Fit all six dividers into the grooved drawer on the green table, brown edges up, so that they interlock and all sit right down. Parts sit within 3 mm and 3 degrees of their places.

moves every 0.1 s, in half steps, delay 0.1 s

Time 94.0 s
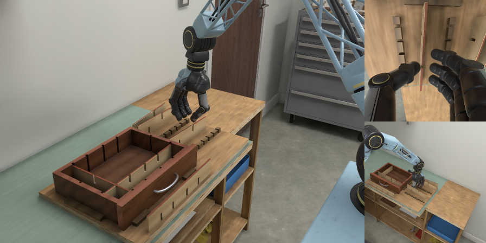C527 R504646550491599507421488560017t500479676i530519678m500519678r470519678e558502471

R499500498500500500500
R499500498500500500500
R500504500
R502526499
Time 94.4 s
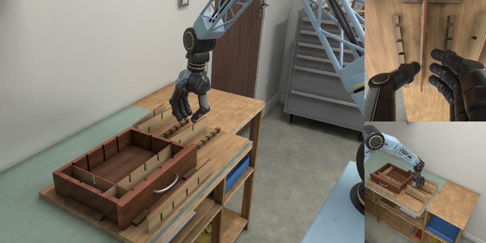C527 R504647550491599507421488560017t500479676i530519678m500519678r470519678e558502471

R502550499
R500556500
R500544500
R500524500
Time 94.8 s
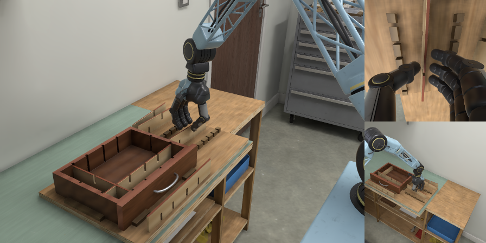C527 R504658550491599507421488560017t500479676i530519678m500519678r470519678e556507475

R500510500
hold
hold
Rt500501500i500498500m500499500r500499500
